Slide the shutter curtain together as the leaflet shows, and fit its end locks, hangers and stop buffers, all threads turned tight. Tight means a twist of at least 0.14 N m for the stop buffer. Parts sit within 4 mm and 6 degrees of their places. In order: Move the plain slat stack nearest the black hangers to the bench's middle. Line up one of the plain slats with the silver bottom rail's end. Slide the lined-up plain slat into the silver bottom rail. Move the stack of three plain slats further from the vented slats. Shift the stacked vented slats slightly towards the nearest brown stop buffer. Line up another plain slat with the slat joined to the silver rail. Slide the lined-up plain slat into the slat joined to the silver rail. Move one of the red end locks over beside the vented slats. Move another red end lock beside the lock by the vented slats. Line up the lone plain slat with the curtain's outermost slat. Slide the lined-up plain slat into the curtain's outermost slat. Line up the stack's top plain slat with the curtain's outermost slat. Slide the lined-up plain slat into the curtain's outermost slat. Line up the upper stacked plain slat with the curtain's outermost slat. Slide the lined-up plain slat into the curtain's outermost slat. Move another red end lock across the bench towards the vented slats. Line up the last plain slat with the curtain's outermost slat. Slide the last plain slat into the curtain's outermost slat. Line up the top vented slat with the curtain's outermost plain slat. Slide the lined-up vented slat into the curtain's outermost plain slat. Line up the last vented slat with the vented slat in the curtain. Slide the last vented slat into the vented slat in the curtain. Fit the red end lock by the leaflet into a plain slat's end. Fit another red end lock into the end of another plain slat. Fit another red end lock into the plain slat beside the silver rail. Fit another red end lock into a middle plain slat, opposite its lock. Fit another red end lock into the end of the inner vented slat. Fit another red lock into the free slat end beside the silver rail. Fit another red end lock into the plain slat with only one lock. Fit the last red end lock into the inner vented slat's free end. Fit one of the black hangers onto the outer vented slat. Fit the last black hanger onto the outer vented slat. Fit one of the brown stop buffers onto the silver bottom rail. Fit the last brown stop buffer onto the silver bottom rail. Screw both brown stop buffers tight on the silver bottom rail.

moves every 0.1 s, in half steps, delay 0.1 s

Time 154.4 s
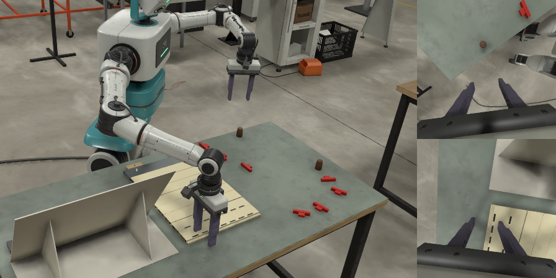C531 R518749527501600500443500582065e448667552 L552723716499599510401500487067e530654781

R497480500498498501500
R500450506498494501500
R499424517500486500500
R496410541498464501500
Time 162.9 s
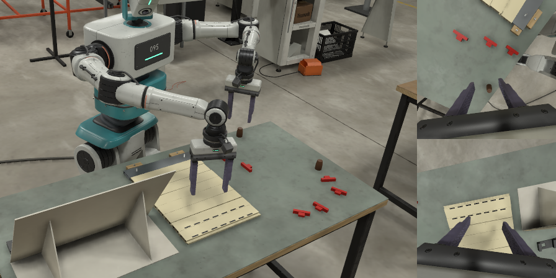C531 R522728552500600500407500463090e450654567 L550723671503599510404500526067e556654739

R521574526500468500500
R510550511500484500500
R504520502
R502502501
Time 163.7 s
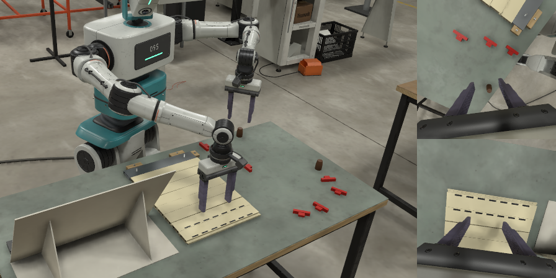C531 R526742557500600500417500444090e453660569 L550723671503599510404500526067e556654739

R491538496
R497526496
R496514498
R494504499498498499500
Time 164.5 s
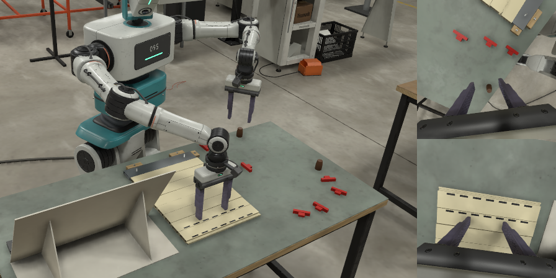C531 R524749556501600500417500444090e451663568 L550723671503599510404500526067e556654739

R496478498
R491452500
R477438502
R440450500
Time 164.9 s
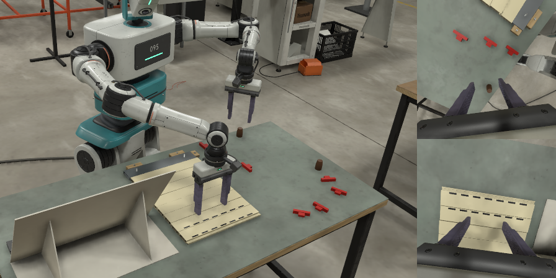C531 R521740556501600500417501444090e447658566 L550723671503599510404500526067e556654739

R403474498
R385490498502502501500e389482464
R384502502e391490474
R401522503e412502484
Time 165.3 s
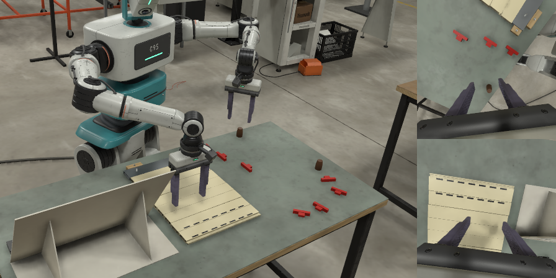C531 R498737556502600499417501444090e424654558 L550723670503599510404500526067e556654739

R426542502
R458552500
R483552498
R496532500
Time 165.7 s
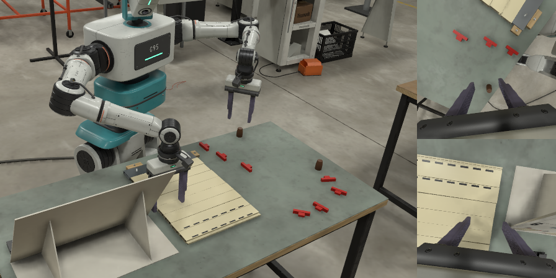C531 R488747556501600500417501444090e415657557 L550723671503599510403500526067e556654739

hold
hold
hold
R494500495
R486500489
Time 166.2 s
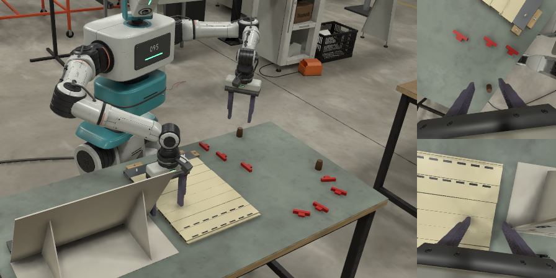C531 R487748556501600500417500444090e415658557 L550723671503599510404500526067e556654739

R480500486
R480500486
R480500486
R480502486
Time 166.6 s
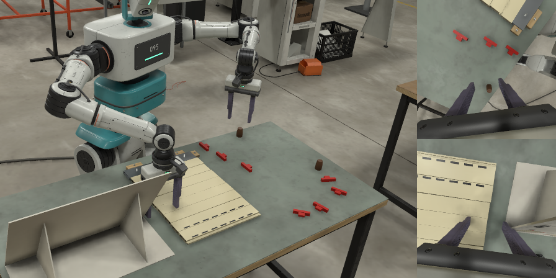C531 R483748553501600500417501444090e411658557 L550723671503599510404500526067e556654739

R482500487
R479500488
R479500488
R485500490
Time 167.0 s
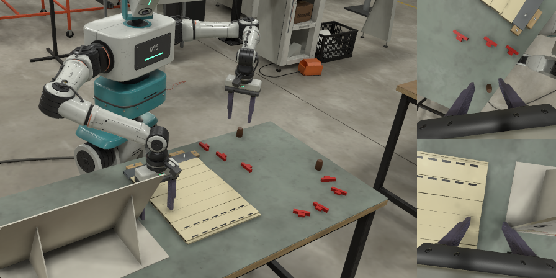C531 R479748551501600500417501444090e408658557 L550723671503599510404500526067e556654739

R499500497
R514502507
R514502509
hold
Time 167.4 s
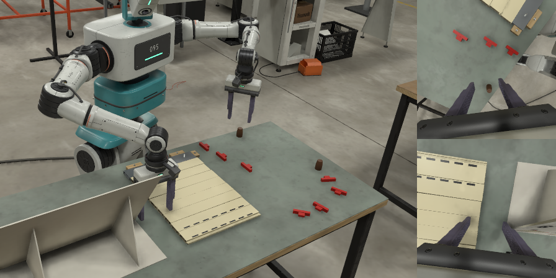C531 R480748551501600500417500444090e408658557 L550723671503599510404500526067e556654739

hold
R500500500
R502494501
R504470502
R508444506
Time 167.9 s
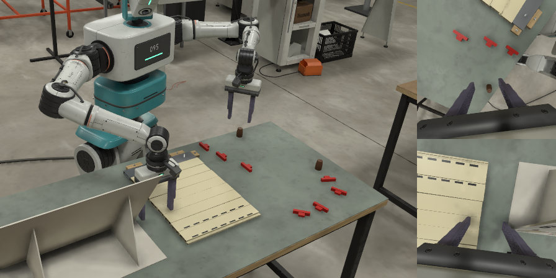C531 R480747551501600500417501444090e407657557 L550723671503599510404500526067e556654739

R525432517e517470502
R542434527
R545450531
R536470526
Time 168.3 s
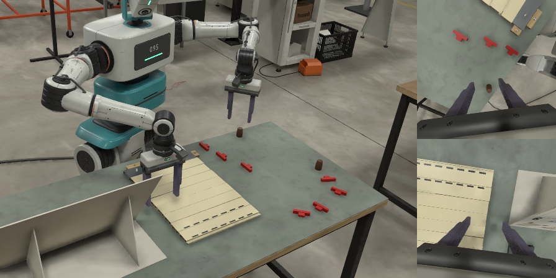C531 R487733555501600500417501444090e413652557 L550723671503599510404500526067e556655739

R520488514
hold
R502500501
hold
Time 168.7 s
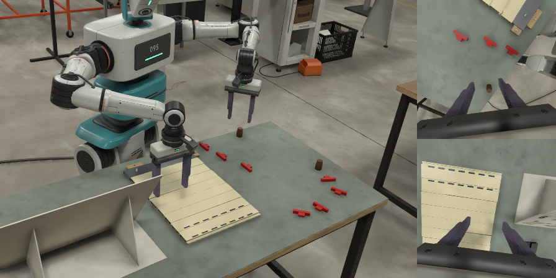C531 R490731558501600500417501444090e415651557 L550723671503599510404500526067e556655739

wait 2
B500500502
B500500507
B501500515
B501500523
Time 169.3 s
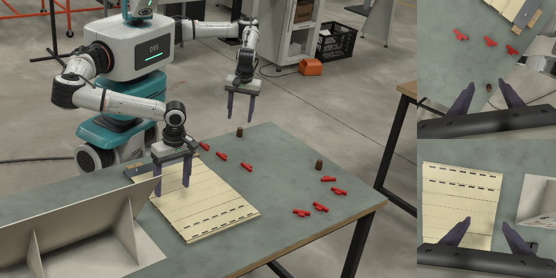C531 R492731559501600500418501443090e419651557 L550723672503599510403500525067e555655741

R502500501 B501500530
B502500537
L501500503 B502500545
R502500501 B502500551
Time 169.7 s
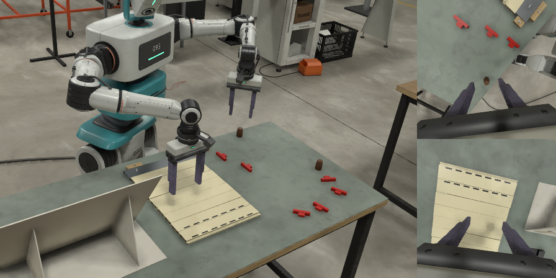C531 R506731565501600500424501435090e434651556 L552723683502599510401500515067e549655754

B503500557
B503500562
L500500500 B503500567
R502500501 B503500572
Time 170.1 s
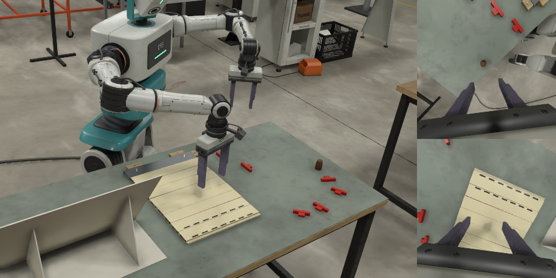C531 R528731579500600500437501423090e461651557 L553723704500599510400500497067e536655774

B503501575
B503501578
B504500580
B504500582
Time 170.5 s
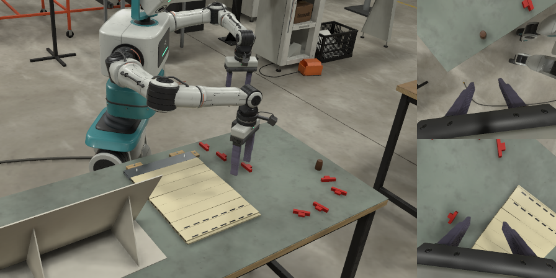C531 R550731600500600500454501411090e485651564 L549723728498599510403500477067e521655790

L500500500 B504500582
B503500582
B503500582
B504501581
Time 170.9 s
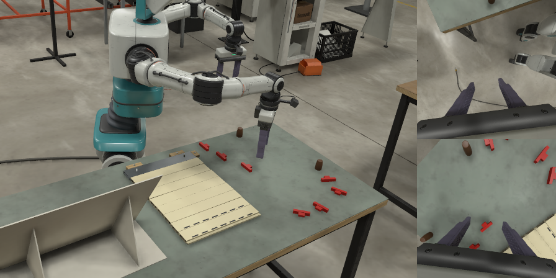C531 R573731635500600500480500402090e524651585 L536723757495599509413500451067e488655811

B504501578
B503500574
B503500571
B503500567
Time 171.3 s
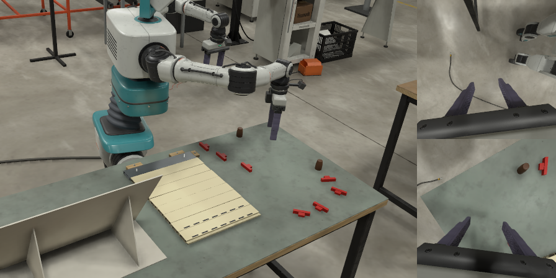C531 R583731669500600500504500400090e547651608 L519723779493599507427500432067e460655820

B503500562
B502500556
R500500498 B502500550
B502500543
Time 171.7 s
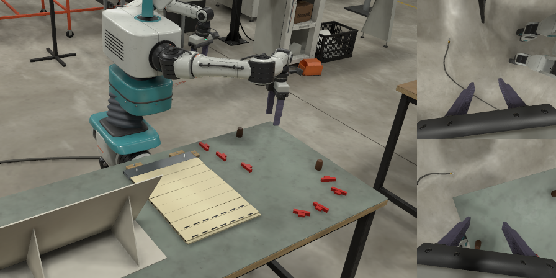C531 R586731696500600500522500402090e561651628 L502723792492599506441500420067e439655822

L502500498 B502500536
B501500529
R500500498 B501500522
B501500515
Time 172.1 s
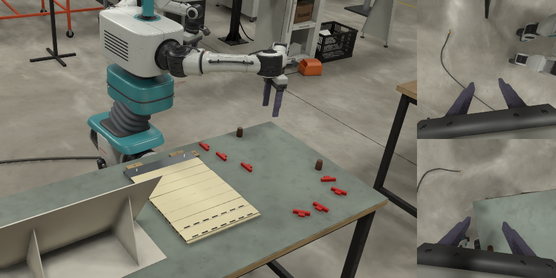C531 R586731710500600500531500405090e566651638 L493723798491599505449500414067e429655821

R500500498
B496500501
R500500498 B488500498
B478500498
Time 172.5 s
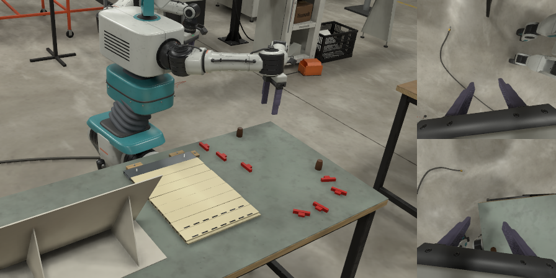C531 R585731713500600500534500406090e566651639 L490724798491599505451500413067e425655820

L498498498 B468500497
B460500496
B452501494
B446501494
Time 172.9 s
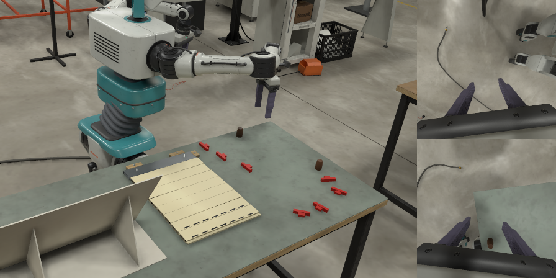C531 R576731703500600501533501406090e557651631 L482724790491599505450500413067e417655812

B440500493
B436500493
B433500492
B433501492
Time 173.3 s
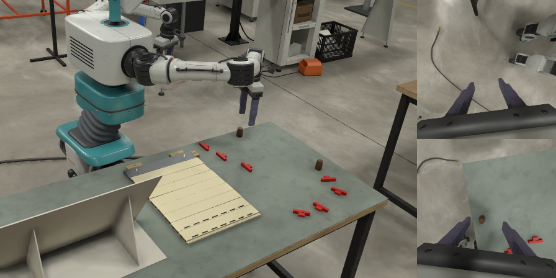C531 R554731680500600501530501405090e530651606 L462723769491599505448500415067e396655791

B433501492
B434500493
B437500493
B442500494
